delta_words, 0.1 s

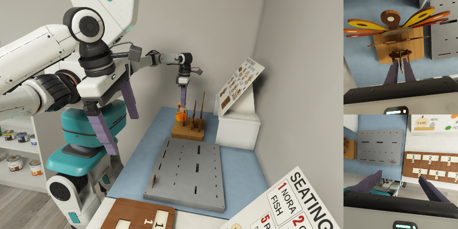R -107 250 468, 22 95 21, -20 25 -95, 128. L 93 396 1107, 4 100 -1, -18 0 -98, 18. Base. Camera 531, 3 39 92, 100 -7 0

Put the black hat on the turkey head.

R right 0 L up 13 tipaway 0 B500500500
